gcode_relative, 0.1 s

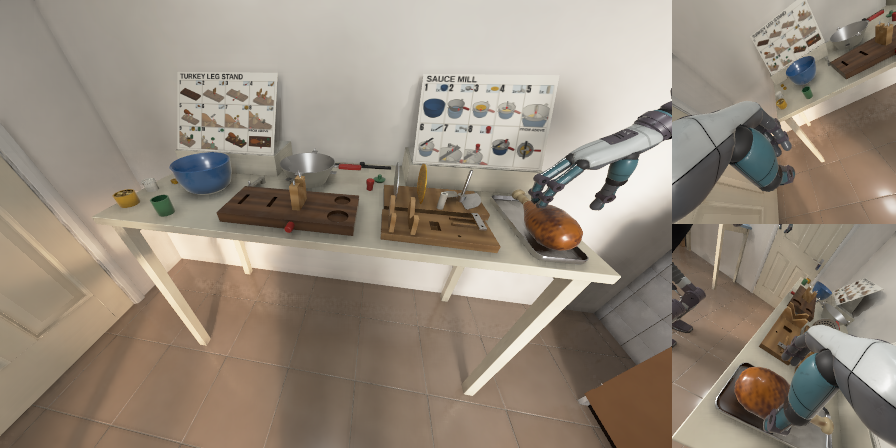R 723 -551 123, 1 0 -100, 16 99 0, 99, tips 22 -2 153, 33 117 154, 9 118 155. L 469 690 238, 0 0 -100, -100 0 0, 26, tips 22 -35 153, 34 -81 155, 9 -82 154. Base. Head 0 36. Camera 265 0 394, 80 0 -59, 0 -100 0

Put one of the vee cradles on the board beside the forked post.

T2 G91 G1 X1.0 Y-1.5 Z0.0 A0.0 B0.0 C-0.5 S26.2
